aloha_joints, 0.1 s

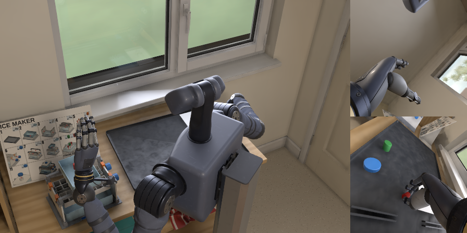R joints -17 47 37 57 86 -84 -102, 267 -626 32, 1 0 -100, 69 72 1, 8, tips 15 33 124, 24 56 126, 5 58 125, -10 40 61, -21 40 55. L joints 1 14 7 138 -26 30 51, 392 168 589, 73 -49 47, 56 4 -83, 96, tips 15 12 123, 21 -106 124, 4 -106 125, -13 -107 122, -28 -104 102. Torso joints 814. Base. Camera -402 930 1532, 39 -66 -64, -85 -53 3
[0.022, 0.245, 0.119, 2.404, -0.459, 0.529, 0.894, 1.00, 0.015, 0.012, 0.123, 0.021, -0.106, 0.124, 0.004, -0.106, 0.125, -0.013, -0.107, 0.122, -0.028, -0.104, 0.102, -0.301, 0.816, 0.654, 0.992, 1.498, -1.472, -1.779, 0.09, 0.015, 0.033, 0.124, 0.024, 0.056, 0.126, 0.005, 0.058, 0.125, -0.010, 0.040, 0.061, -0.021, 0.040, 0.055, 0.814, 0.000, 0.000, 0.000]

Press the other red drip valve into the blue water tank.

[0.022, 0.245, 0.120, 2.404, -0.459, 0.530, 0.894, 1.00, 0.015, 0.012, 0.123, 0.021, -0.106, 0.124, 0.004, -0.106, 0.125, -0.013, -0.107, 0.122, -0.028, -0.104, 0.102, -0.305, 0.816, 0.658, 0.999, 1.499, -1.474, -1.774, 0.00, 0.018, 0.053, 0.117, 0.022, 0.046, 0.122, 0.005, 0.050, 0.121, -0.010, 0.040, 0.059, -0.021, 0.039, 0.055, 0.814, 0.000, 0.000, 0.000]
